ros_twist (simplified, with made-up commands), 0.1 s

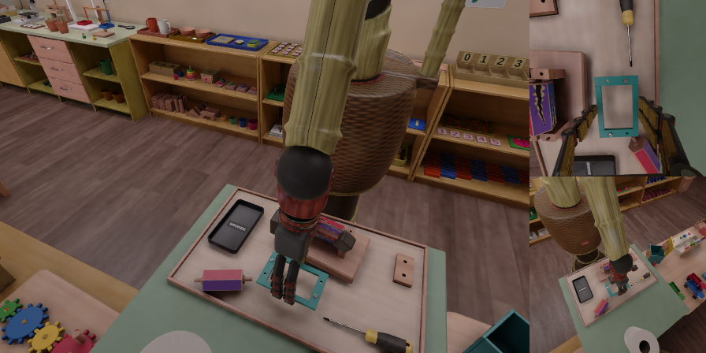R 538 67 767, -1 0 -100, 100 2 -1, 81. Camera 853 170 1312, -67 -36 -65, -47 88 0

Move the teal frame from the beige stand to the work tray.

twist: {linear: {x: 0.001, y: 0.000, z: -0.089}, angular: {x: 0.00, y: 0.00, z: 0.00}}
gripper: {position: 0.071}
